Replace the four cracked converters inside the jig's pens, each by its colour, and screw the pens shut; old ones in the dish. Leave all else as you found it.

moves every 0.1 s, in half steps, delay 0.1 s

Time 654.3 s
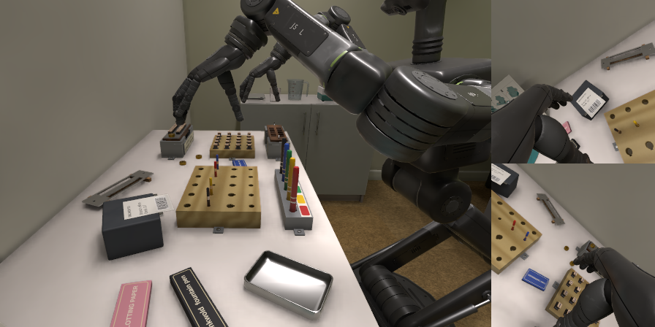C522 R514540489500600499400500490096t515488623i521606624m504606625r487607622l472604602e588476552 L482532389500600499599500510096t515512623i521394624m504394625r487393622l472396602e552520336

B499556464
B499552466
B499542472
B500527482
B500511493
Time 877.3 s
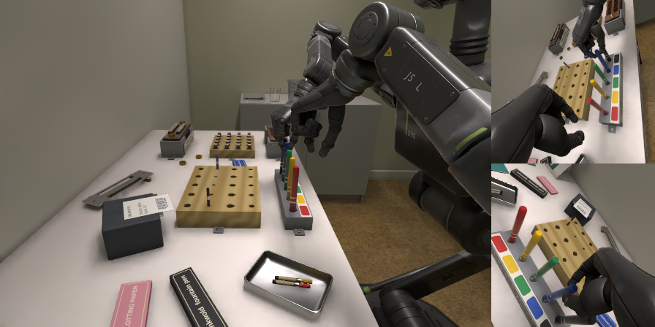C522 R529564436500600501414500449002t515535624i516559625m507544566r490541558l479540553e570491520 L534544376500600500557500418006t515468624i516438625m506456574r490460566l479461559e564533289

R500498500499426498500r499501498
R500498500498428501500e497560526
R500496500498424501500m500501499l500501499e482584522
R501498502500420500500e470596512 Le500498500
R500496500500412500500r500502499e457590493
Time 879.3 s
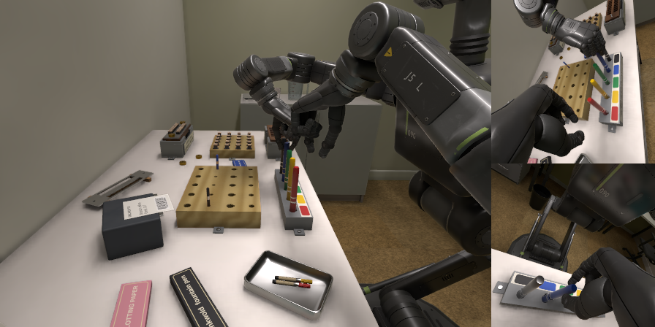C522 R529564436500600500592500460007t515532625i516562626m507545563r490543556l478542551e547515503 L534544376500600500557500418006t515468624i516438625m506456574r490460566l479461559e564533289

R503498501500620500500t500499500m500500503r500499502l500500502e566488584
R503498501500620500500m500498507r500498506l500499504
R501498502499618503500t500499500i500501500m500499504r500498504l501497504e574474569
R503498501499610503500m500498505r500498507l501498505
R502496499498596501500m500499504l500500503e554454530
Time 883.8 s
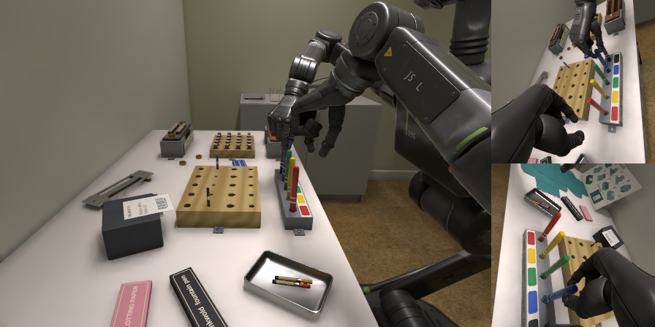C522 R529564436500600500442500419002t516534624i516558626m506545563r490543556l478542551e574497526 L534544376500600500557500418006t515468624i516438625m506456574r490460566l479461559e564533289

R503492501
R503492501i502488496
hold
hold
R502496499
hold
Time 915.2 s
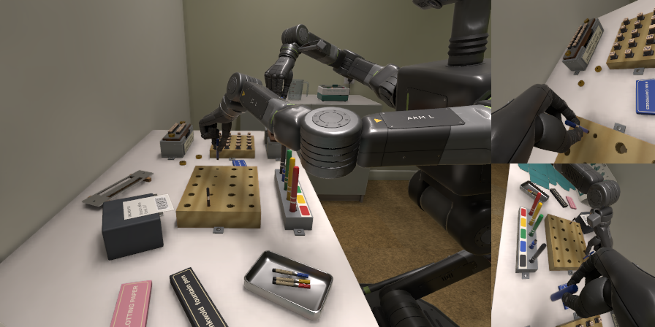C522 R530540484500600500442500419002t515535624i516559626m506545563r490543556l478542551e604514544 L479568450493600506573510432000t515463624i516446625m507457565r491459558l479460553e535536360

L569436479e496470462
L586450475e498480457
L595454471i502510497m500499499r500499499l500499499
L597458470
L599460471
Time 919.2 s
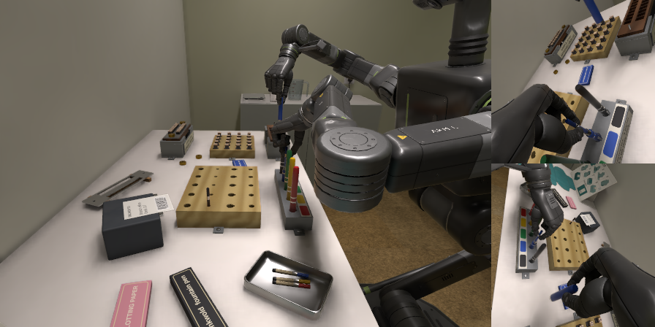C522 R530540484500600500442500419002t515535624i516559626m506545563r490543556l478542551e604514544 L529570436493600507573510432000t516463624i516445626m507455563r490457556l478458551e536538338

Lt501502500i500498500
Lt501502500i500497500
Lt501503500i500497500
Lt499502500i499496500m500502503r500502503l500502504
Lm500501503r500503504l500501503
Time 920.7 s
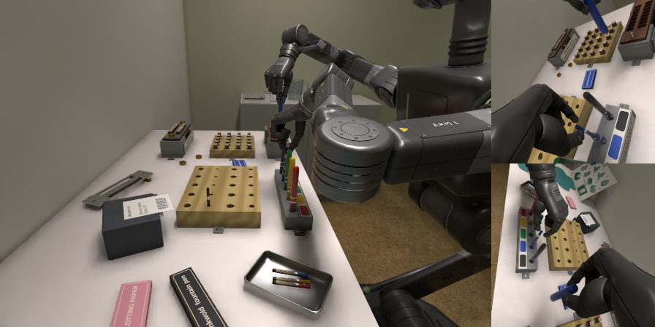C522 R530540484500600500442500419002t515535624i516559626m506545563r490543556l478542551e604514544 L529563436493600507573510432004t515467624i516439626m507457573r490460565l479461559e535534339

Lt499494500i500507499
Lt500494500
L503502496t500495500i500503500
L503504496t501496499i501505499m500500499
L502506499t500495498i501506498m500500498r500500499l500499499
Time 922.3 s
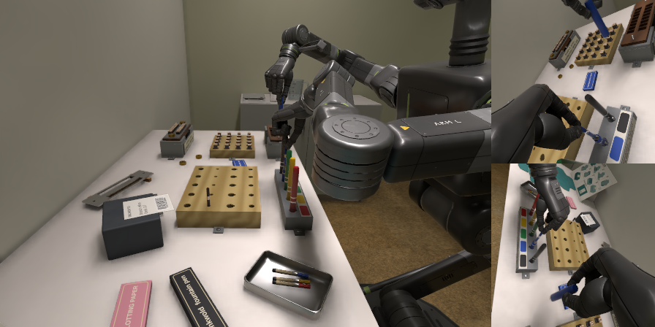C522 R530540484500600500442500419002t515535624i516559626m506545563r490543556l478542551e604514544 L529562436492599507573511432000t515460624i517449625m507456567r490459560l478460555e535534340

L502486495
L501462488e500470496
R502496495 L503440479500502500500t501493498i501505498
R503496483 L507438453499504498500t501497498i500502499m500500502r500500501l501500501
R504498465 L509456425496508497500t501503499i499494500m500500505r500502503l500500503
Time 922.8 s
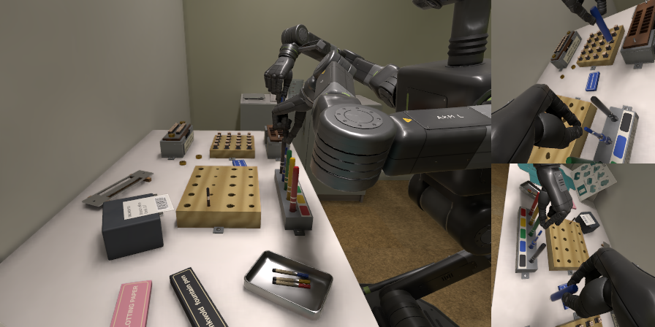C522 R529540484500600500442500419002t515535624i516559626m506545563r490543556l478542551e604514544 L529556434493600506573510432000t515460625i517450625m507456567r490458560l478460554e535529338

R500498438 L507472402496510497500t500507499i498488500m499500506r500502504
R499500412 L508480390496512497500t500506500m499500505l500500503
R498500397 L510484385496512495500m500500503r500500502
R499500390e444448469 L510484385496512495500r500500502l500500502
R501500389e442440461 L509482388496512495500
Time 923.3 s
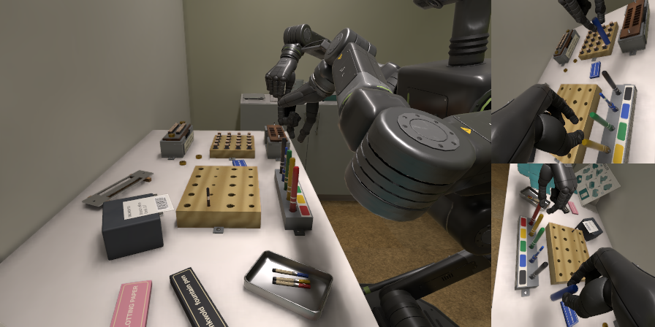C522 R529540467500600500442500419002t515535624i516559626m506545563r490543556l478542551e596507540 L531549410496600504567506426004t515467624i516440625m506456574r490460564l478460558e543528316

R500500392e438440452 L509482388496512497500r500499501
R501504398e441446450 L512484393496512497500l501501501
R500508410 L511486400496512495500
R501516436 L507490426496510497500
R500522462 L504492452
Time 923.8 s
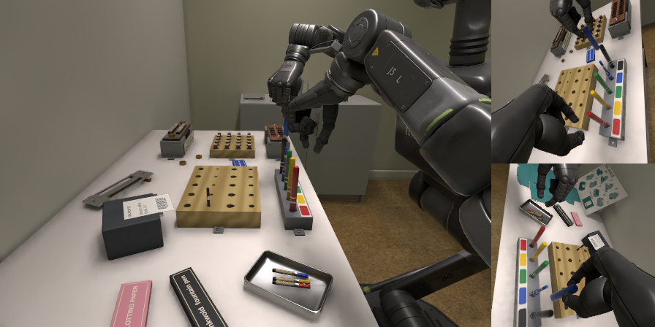C522 R529542440500600500442500419002t515535624i516559626m506545563r490543556l478542551e581493528 L533545383499600501559502419006t515468625i515439625m507456575r491460566l479461560e560530292

R500522487 L502496477497502499500
R502516499
R501508502 L501498502
R503502501
hold
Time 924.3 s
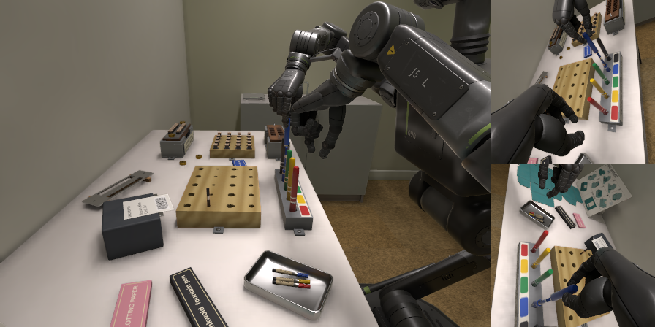C522 R528546435500600500442500419002t515535624i516559626m506545563r490543556l478542551e577492525 L534544376500600500556500417006t515468625i515439625m507456575r491459566l479461560e566530288

hold
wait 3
R501498502 L502498504
hold
hold
R501498502 L502500499
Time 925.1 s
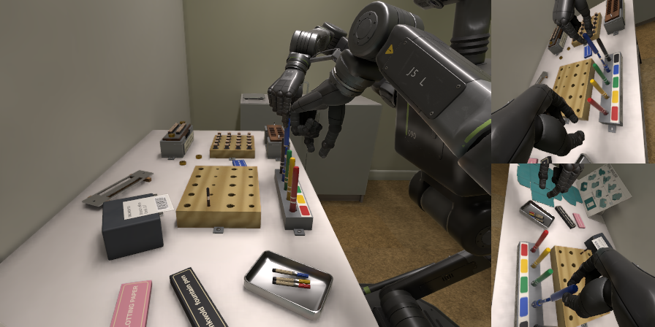C522 R528546436500600500442500419002t515535624i516559626m506545563r490543556l478542551e577492526 L534544376500600500556500417006t515468625i515439625m507456575r491459566l479461560e565530288

hold
hold
R504500500498500501500
R506502504496500502500
R506504504496500502500
R504506503496500502500
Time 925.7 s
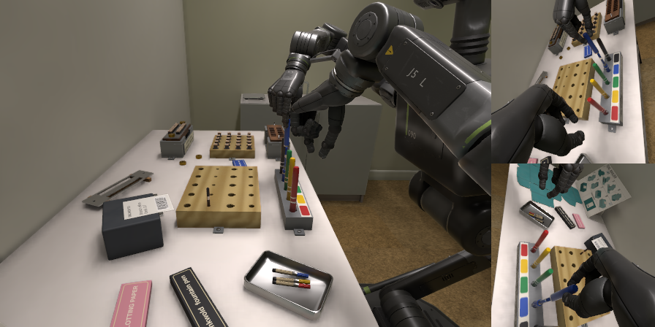C522 R529547436499600499442499419002t515535624i516559626m506545563r490543556l478542551e577493526 L534544376500600500557500417006t515468625i515439625m507456575r491459566l479461560e565530288

R503508501
R502508499
R502506499
hold
hold
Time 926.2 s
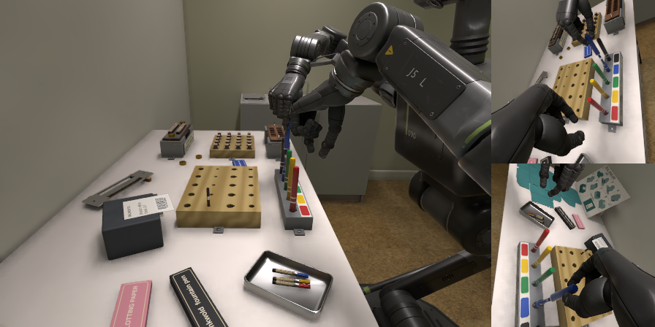C522 R529549436499600497442497419002t515535624i516559626m506545563r490543556l478542551e578494527 L534544376500600500557500418006t515468625i515439625m507456575r491459566l479461560e565530288

hold
R503508501
R503522501e496500497
R503540501
R502548499
R502544499
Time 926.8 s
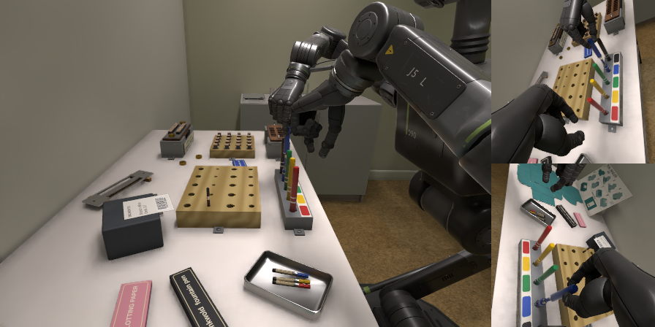C522 R529552436499600497442497419002t515535624i516559626m506545563r490543556l478542551e577495527 L534544376500600500557500417006t515468625i515439625m507456575r491459566l479461560e565530288

R502530499
R503514501
R503504501
hold
hold
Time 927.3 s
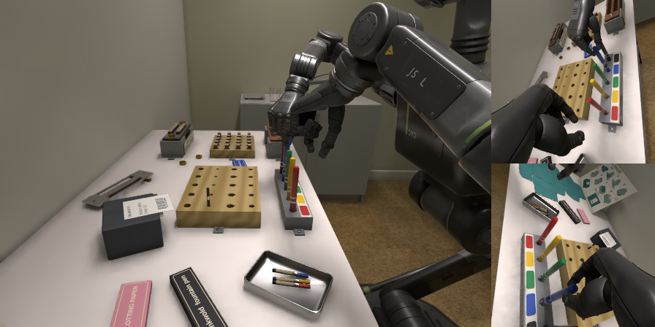C522 R529561436499600497442497419002t515535624i516559626m506545563r490543556l478542551e575498527 L534544376500600500557500418006t515468625i515439625m507456575r491459566l479461560e565530288

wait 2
R502500499
R502502499
R503502501
R503502501
R503504501
R502506499
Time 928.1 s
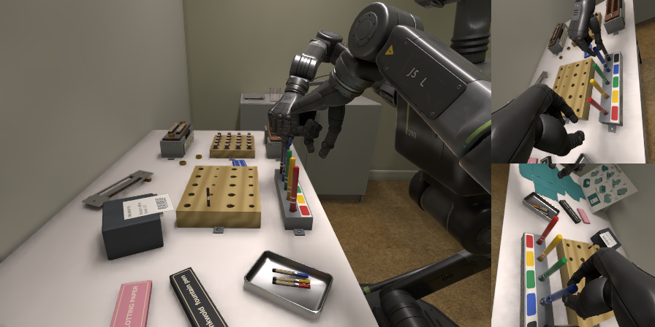C522 R529562436499600497442497419002t515535624i516559626m506545563r490543556l478542551e575498527 L534544376500600500557500418006t515468625i515439625m507456575r491459566l479461560e565530288

R502506499
R500506500
R501506502
R503504501
hold
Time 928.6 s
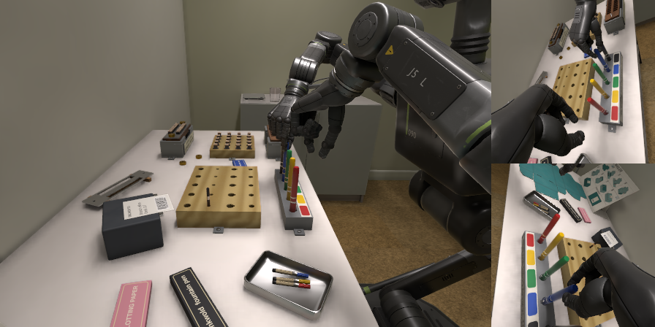C522 R529564436499600497442497419002t515535624i516559626m506545563r490543556l478542551e574499527 L534544376500600500557500418006t515468625i515439625m507456575r491459566l479461560e565530288

hold
hold
R500500500502528499500t500510497e493500494
R500500500504556498500e484494485
R502498499505572497500i502489496
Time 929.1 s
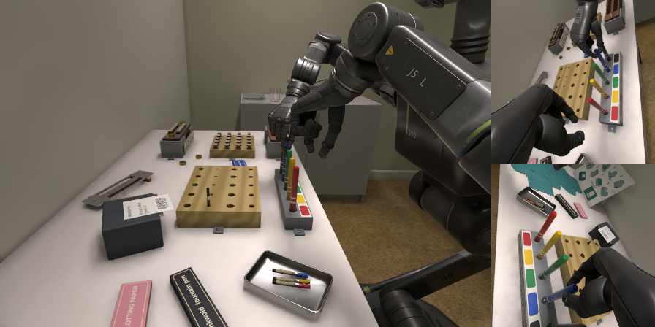C522 R529564436499600498432498427002t515535624i516558626m506545563r490543556l478542551e574499527 L534544376500600500557500418006t515468625i515439625m507456575r491459566l479461560e565530288

R502498499504582498500t501509497
R500500500502594499500i502490497
R500500500500602500500
R502498499498604501500e442458404
R502498499500608500500
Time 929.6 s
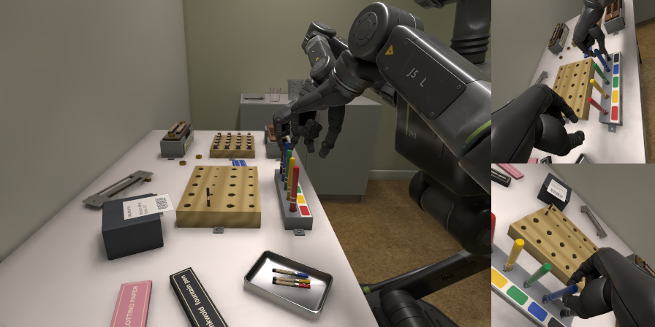C522 R529564436500600500400500496002t515534624i517558626m506545563r490543556l478542551e564492515 L534544376500600500557500418006t515468625i515439625m507456575r491459566l479461560e565530288

R503498501500610500500e450466389
R503500501500608500500
R503498501500608500500
R503500501501608497500e471496419
R503500501501606497500t501508498i500492497e488480422
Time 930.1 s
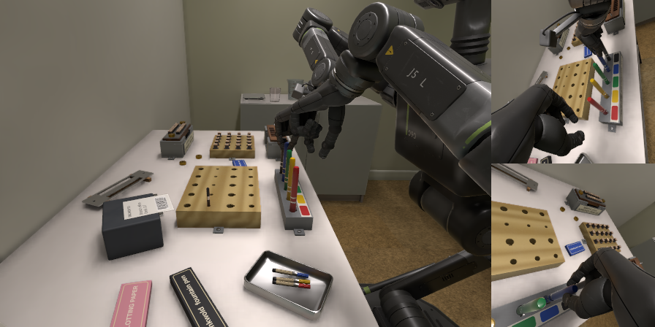C522 R529564436500600500439500579002t515534624i517558626m506545563r490543556l478542551e552486490 L534544376500600500557500418006t515468625i515439625m507456575r491459566l479461560e565530288

R503498501500572500500t501503499i500497499
Rt500499500i500501500
hold
R501498502500492500500t500498500i500501500
R501500502500458500500t500497500i500502500e509492515
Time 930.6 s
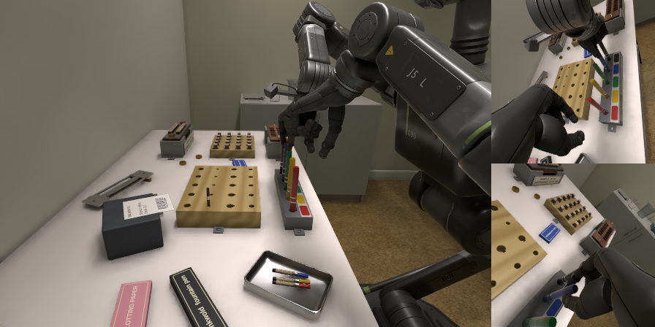C522 R529564436500600500475500597005t515533624i516560626m506545563r490543556l478542551e551483480 L534544376500600500557500418006t515468625i515439625m507456575r491459566l479461560e565530288

R501500502500416500500t500496500i500503500 Le502496499
R503498501500390500500t500498500i500503500
R504496503498384501500m500499503r500498502l500499502
R504498503498384501500i499501499m500498504r500499504l500499503e540516605 L502498504
R501498502500382500500m500499507r500498507l501498506
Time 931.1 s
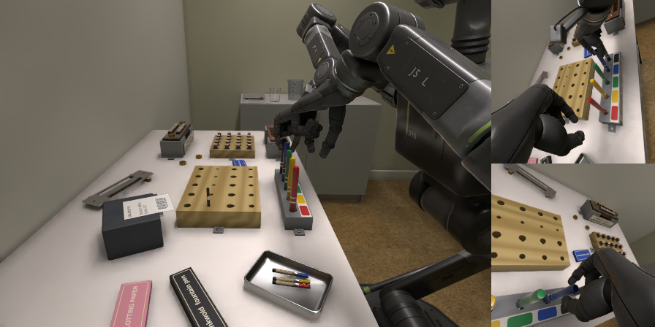C522 R529564436500600500413500550009t514530624i516564626m506544564r490542557l478541552e555483492 L534544376500600500557500418006t515468625i515439625m507456575r491459566l479461560e565529288

R503498501500386500500m500500504l500499504e555538613
R503498501500388500500m500500503r500500504
R501498502498396501500m500500502r500500502l500500502e560534587
R501500502498410501500m500500502r500500502
R501498502499418498500m500500502r500500502
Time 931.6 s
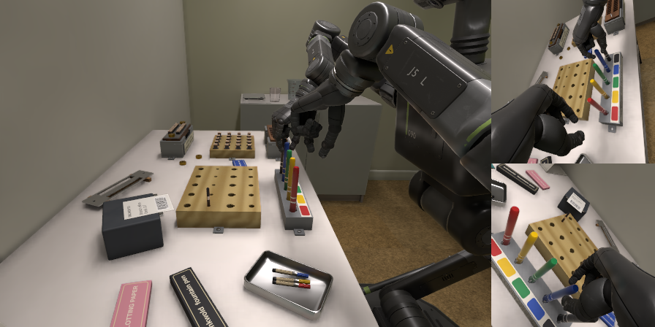C522 R529564436500600500410500457009t515530624i515564625m506543570r490541564l478540557e569491519 L534544376500600500557500418006t515468625i515439625m507456575r491459566l479461560e565529288

R500498500499422498500m500500502r500500502l501500501
R498496501498426501500m500500502l501500501e506546528
R500498500498426501500m500500502r500499501e490566522
R501498502500422500500m500501502l500499501e477586517
R502498499501416502500e467590504
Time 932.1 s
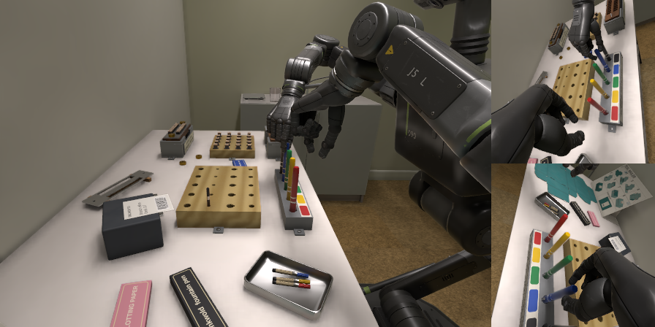C522 R529564436501600500457500410009t515530624i515564625m507543573r490540566l479540559e572501527 L534544376500600500557500418006t515468625i515439625m507456575r491459566l479461560e565529288

R503500501500410500500e457582487
R503498501500398500500
R502500499500388500500
R501496497498382501500e430516431
R501498497498382501500
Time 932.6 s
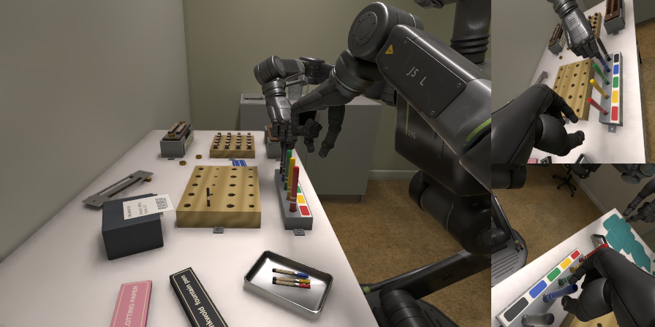C522 R529564437500600501531500405009t515530624i515564625m507544574r490540566l478539559e561519522 L534544376500600500557500417006t515468625i515439625m507456575r491459566l479461560e565529288

R502498499501384502500e436498415
R503500501501382502500e439490407
R501498502501382502500
R502498499503390501500t501502500i500498500e461474417
R502498499503430501500t500505500i500496500e478468444
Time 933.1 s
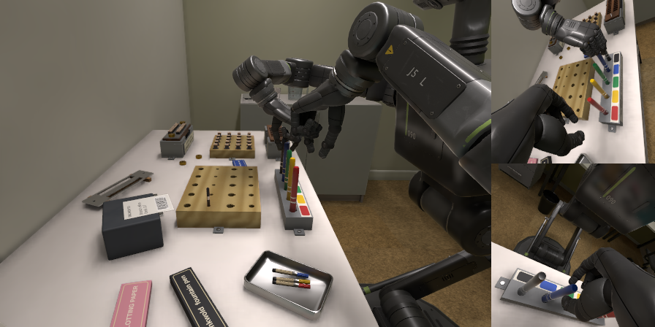C522 R529564436501600499599499489009t515530624i515564625m507544574r490540566l478539559e545519501 L534544376500600500557500418006t515468625i515439625m507456575r491459566l479461560e565529288

R501496502
R502500504501500502500t500504500i500496500
R500498504501512502500t500504500i500496500
R502498504501550502500t501502499i501498499
R501500502500590500500t501506498i501494498m500500498r500501498l501501498e531500563
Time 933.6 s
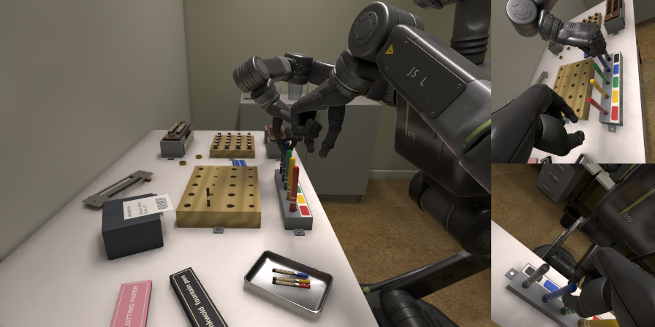C522 R529564436500600500600500503003t514534625i515560626m507544574r490540566l478539559e543515495 L534544376500600500557500417006t515468625i515439625m507456575r491459566l479461560e565529288

R502500504500614500500t501508497i501492497m500500497r500500497
R502498504500618500500m500500497l501501497e557492588
R504498503498620501500m500500497r500500497
R503498501498618501500t502507498m500500497r500500497l501500498e569488582
R503498501498618501500m500500497r500500497l500500498
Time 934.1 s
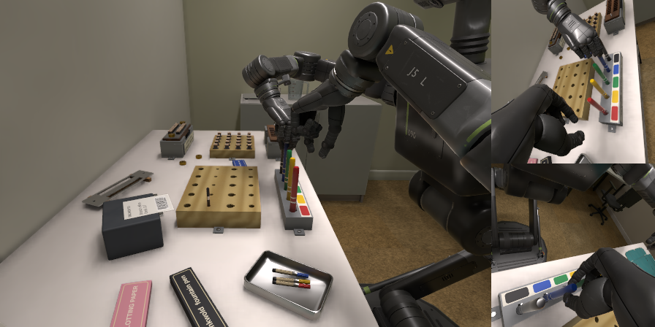C522 R529564436500600501558501419002t514535624i516560625m507544571r490540563l479540556e554514514 L534544376500600500557500417006t515468625i515439625m507456575r491459566l479461560e565529288

R503498501498616501500e570472560
R504498500498604501500m500500497r500500497l500500498e561458540 Le498500501
R504498498498590501500
R504498498498582501500m500500497r500501497l500501498e535450508
R504498498498578501500
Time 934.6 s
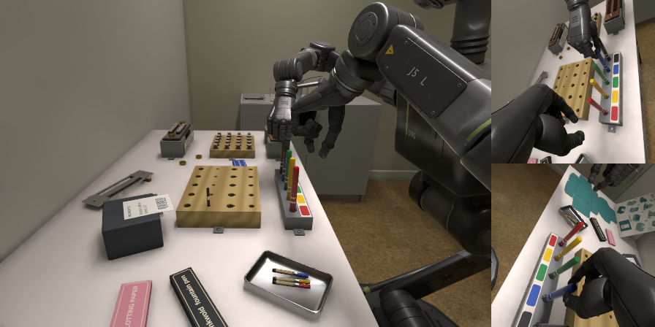C522 R529564436500600500471501404002t514535624i516559625m507544567r490540559l479540553e570506527 L534544376500600500557500418006t515468625i515439625m507456575r491459566l479461560e565529288

R504498498500574500500m500500497l500501498
R504498498500574500500e497478488
R504498498500580500500m500501498r500501499l500501499e477508484
R502498499501588502500
R502498499501594502500
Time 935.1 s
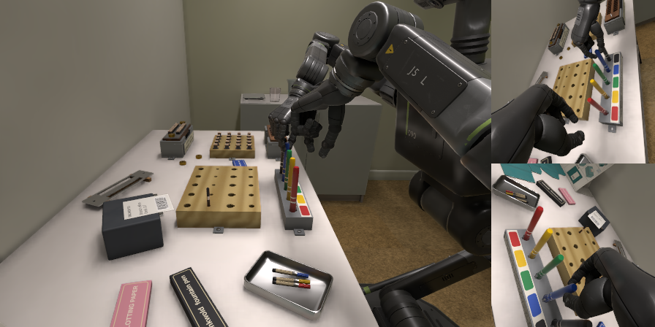C522 R529564436501600500417501444002t514535624i516559625m507545563r490541557l478542551e571499525 L534544376500600500556500417006t515468625i515439625m507456575r491459566l479461560e565529288

R501498497501602502500r500501499
R501498497501608502500e435456402
R501498497501616502500
R502498499501618502500e442464381
R502498499501618502500
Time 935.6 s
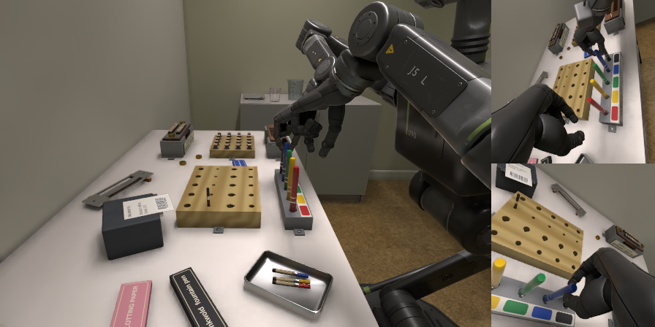C522 R529564436501600499406501533003t514535624i516559625m507545563r490542556l478542551e557491506 L534544376500600500557500418006t515468625i515439625m507456575r491459566l479461560e565529288

R502498499503616501500e466476394
R502498499502618499500e482466400
R500498500502606499500e497460413
R500498500500564500500
hold
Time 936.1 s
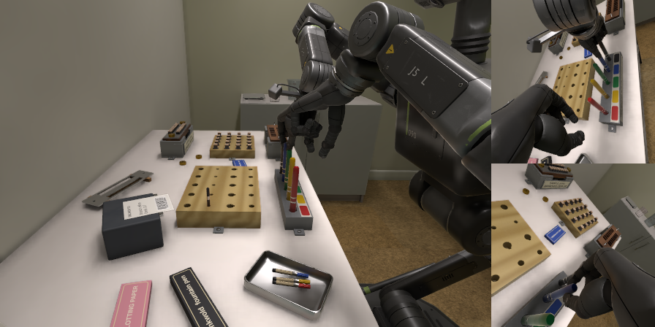C522 R529564436500600500473500596002t514535624i516559625m507545563r490542556l478542551e550484481 L534544376500600500557500417006t515468625i515439625m507456575r491459566l479461560e565529288

hold
R501498502
Rt503507498i501494498r499501500
Rt501503499i500497499r500501500
R501498502501496502500t500499500i500501500r500499500
Rr500499500
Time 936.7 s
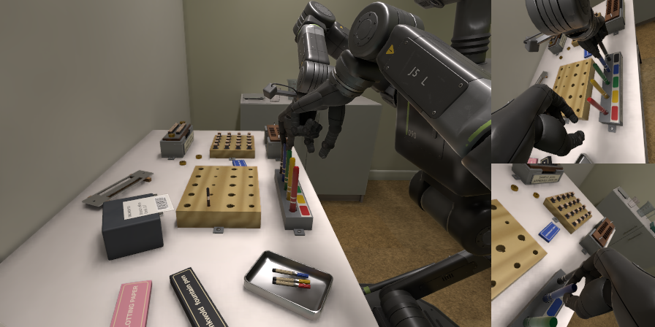C522 R529564436500600500477500597003t514535624i516560625m507545563r490543556l478542551e550483479 L534544376500600500557500417006t515468625i515439625m507456575r491459566l479461560e565529288

R501498502500494500500t500498500i500501500
R503498501500464500500i500501500
R503498501500420500500e518490538
R504498503500392500500
R504498503500384500500t501499500m500500502r500500501l500499501
